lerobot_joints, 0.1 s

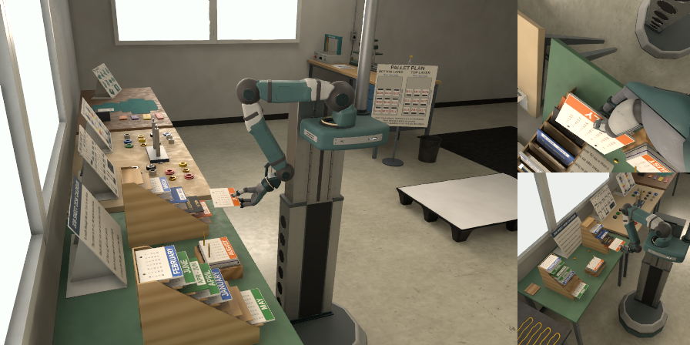R joints 108 82 129 -82 172, -73 -371 969, -23 -97 -4, -10 7 -99, 0, tips 15 39 124, 21 53 125, 5 53 124. Torso joints 918. Base. Camera 1473 -825 1750, -87 31 -38, 33 94 2
{"j1.pos": 108.2, "j2.pos": 81.7, "j3.pos": 129.3, "j4.pos": -82.0, "j5.pos": 171.9, "grip.pos": 0, "thumb_x.pos": 15.1, "thumb_y.pos": 38.8, "thumb_z.pos": 123.8, "index_x.pos": 20.5, "index_y.pos": 53.0, "index_z.pos": 124.6, "middle_x.pos": 4.7, "middle_y.pos": 53.3, "middle_z.pos": 124.2, "t1.pos": 917.8, "forward.pos": 0.0, "left.pos": 0.0, "turn_left.pos": 0.0}

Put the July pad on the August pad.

{"j1.pos": 108.1, "j2.pos": 81.8, "j3.pos": 129.4, "j4.pos": -82.1, "j5.pos": 171.9, "grip.pos": 0, "thumb_x.pos": 17.1, "thumb_y.pos": 57.3, "thumb_z.pos": 116.1, "index_x.pos": 20.2, "index_y.pos": 41.7, "index_z.pos": 120.3, "middle_x.pos": 4.2, "middle_y.pos": 48.8, "middle_z.pos": 122.2, "t1.pos": 917.8, "forward.pos": 49.9, "left.pos": 0.0, "turn_left.pos": 0.0}
